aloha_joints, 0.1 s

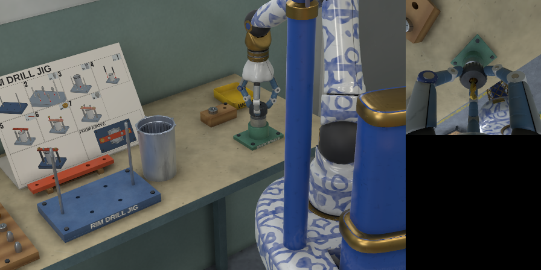R joints 22 25 39 106 -19 55 167, 486 69 106, -1 0 -100, -78 -62 0, 44, tips 0 -30 145, 26 15 145, -26 16 145. Torso joints 482. Base. Camera -1132 553 982, 85 -17 -50, -22 -98 -5
[0.379, 0.441, 0.673, 1.854, -0.325, 0.967, 2.910, 0.31, 0.000, -0.030, 0.145, 0.026, 0.015, 0.145, -0.026, 0.016, 0.145, 0.482, 0.000, 0.000, 0.000]

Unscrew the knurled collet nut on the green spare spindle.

[0.384, 0.443, 0.680, 1.854, -0.329, 0.968, 2.879, 0.21, 0.000, -0.011, 0.137, 0.001, 0.001, 0.132, -0.002, 0.000, 0.132, 0.482, 0.000, 0.000, 0.000]
